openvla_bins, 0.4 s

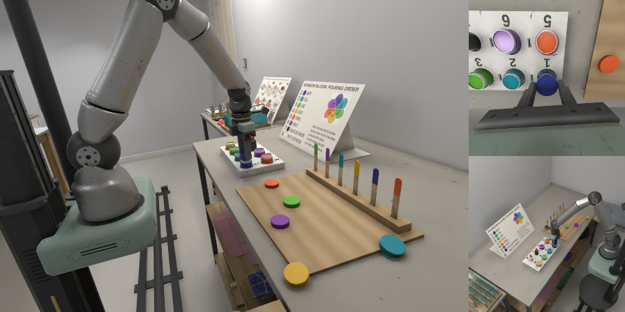R 39 -7 938, 11 94 34, 36 28 -89, 44. Base. Camera 383, -11 -94 -33

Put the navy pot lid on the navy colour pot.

128 131 129 128 128 128 70 128 128 128
